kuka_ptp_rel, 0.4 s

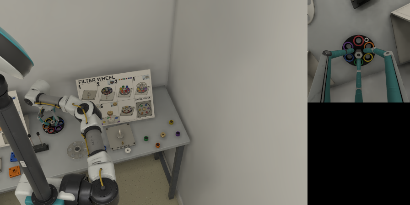R joints 95 -17 -109 57 103 -75 14, 595 236 28, 0 0 -100, 53 85 0, 36, tips 0 -25 200, 21 12 199, -21 12 199. Torso joints 357. Base. Camera -454 -385 1531, 64 3 -76, 8 -100 4

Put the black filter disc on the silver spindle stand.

PTP_REL {A1 -0.45, A2 -0.12, A3 -0.02, A4 -0.31, A5 -0.32, A6 0.08, A7 -0.09}
GRIP(36.2)
